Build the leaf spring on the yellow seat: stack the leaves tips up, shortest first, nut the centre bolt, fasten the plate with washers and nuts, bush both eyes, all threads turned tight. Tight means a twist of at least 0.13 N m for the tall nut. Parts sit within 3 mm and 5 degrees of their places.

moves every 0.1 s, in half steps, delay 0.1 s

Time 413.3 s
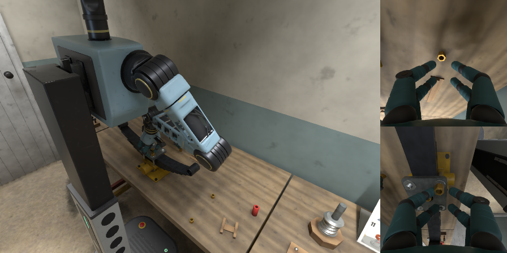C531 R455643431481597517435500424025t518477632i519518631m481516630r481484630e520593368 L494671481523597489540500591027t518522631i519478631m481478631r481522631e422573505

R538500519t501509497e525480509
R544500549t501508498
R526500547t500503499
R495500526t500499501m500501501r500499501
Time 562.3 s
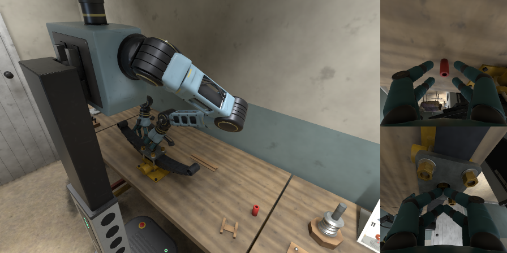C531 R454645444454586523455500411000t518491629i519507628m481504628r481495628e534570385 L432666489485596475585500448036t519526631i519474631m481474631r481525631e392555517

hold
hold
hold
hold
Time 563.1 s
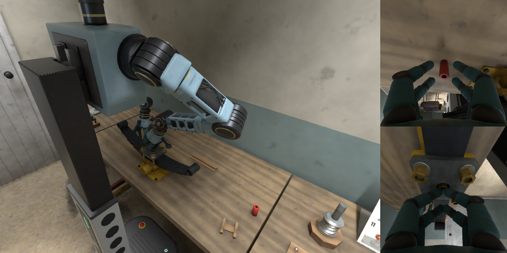C531 R455645444459585532440501420000t518491629i519507628m481504628r481495628e533572381 L432667489484595475585500448034t519525631i519474631m481475631r481525631e393556516

R501498498t501489502i500513503m500515503r500486503 L499528496t500501501i500499501m500499501r500501501
R501494498t501488503i500515503 Lt500500501i500499500m500500501
R499478497i500512503 Lt500497500i500504500m500503500r500497500
R498464499t500497501i500504501m500503501 Lt500499500i500500501m500499501r500500501
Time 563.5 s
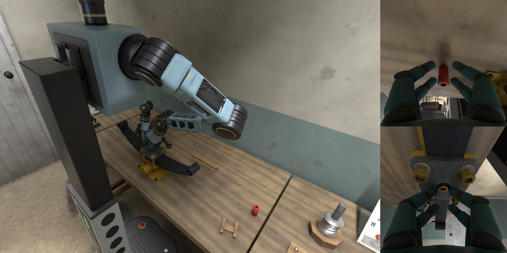C531 R455645444459585532439500421023t519480631i519519631m481518630r481482631e533572381 L432673488484595475585500448030t519523631i519477631m481478631r481523631e395560515

R498466499t500501500i500499500 Lm500499500e477516492
Lt500502500m500498500e456534481
Li500499500r500501500e440548471
Le437554463
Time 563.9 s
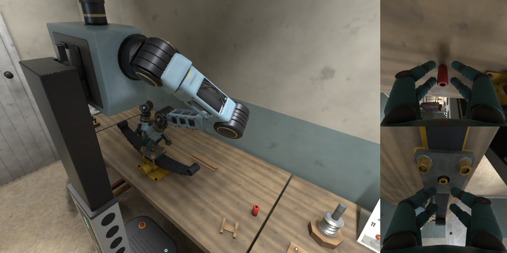C531 R455640444459585532439500421025t519480631i519520631m481520631r481481631e534571380 L432673488484595475585500448028t519522631i519478631m481478631r481522631e393562514

L497500501e440556458
Le445556451
Le451554447
Le457554441
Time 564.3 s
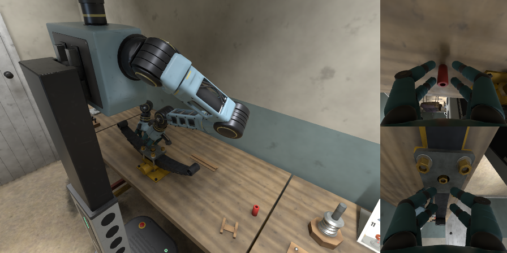C531 R455640444459585532439500421024t519480631i519520631m481520631r481481631e534571380 L432673488484595474585500448029t519523631i519477631m481477631r481522631e383570508

Le461554436
Le467554431
Le473554425
Le481554419
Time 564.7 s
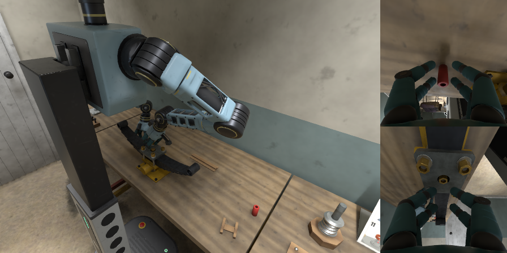C531 R455640444459585532439500421024t519480631i519520631m481520631r481481631e534571380 L432673488484595474585500448029t519523631i519477631m481477631r481523631e376579498

Le488552411
R510496497498504499500t500494500i500506500m500506500r500493500 Lt500495500i500505500m500505500r500495500e495546416
R538482494497512497500 L499500497500498500500
R573474491496522494500 L499500497t500495500i500505500r500495500
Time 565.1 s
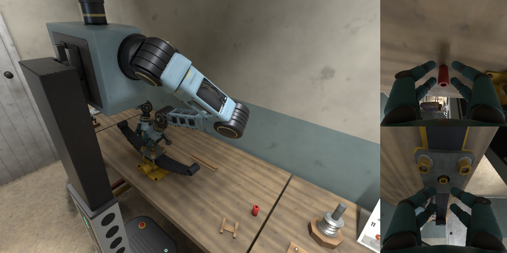C531 R455640444459586532438500421028t519478631i519522631m481522631r481478631e534571380 L432673489485595474585500448025t519521631i519479631m481479631r481521631e374587485

R606476486494524494500 L501500498t500496499i500506498m500506498r500493498
R627484481494524494500e538434433 Lt500490496i500515494m500515494r500484494
R638494476495520496500e535428430 Lt500487494i500521491m500522491r500478490
R641500471495518496500e529426429 Lt500491496i500514494m500518493r500482492
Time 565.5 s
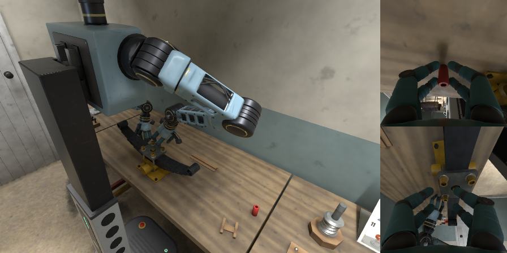C531 R472636442466588534429500430036t519474631i519526631m481526631r481474631e539564372 L432673489485595474586500449007t519513629i519489628m481483630r481517631e374589481

R641504466495516496500 Lt500507503i500490504m500500501r500500501
R640506462496516494500 L499494502r500501501
R638510457496516494500 L499480508i500488505
R635512454495516496500 L498464518501500498500
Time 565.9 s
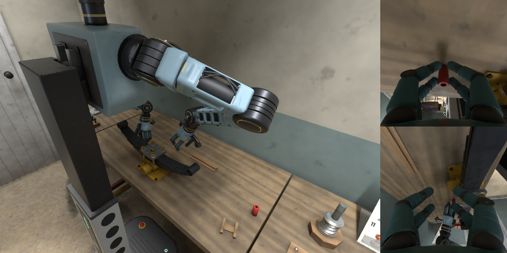C531 R495637437471589535423500436036t519474631i519526631m481526631r481474631e542553360 L432672489485595474586500449012t519515630i519487630m481481631r481518631e374589481

R633514447495516496500 L498452531498496489500m500502500
R632514442495516496500 L495448539495490479500m500503500r500498500
R628516436495516496500 L494452542491484470500
R624518431495516496500 L491456544490480463500
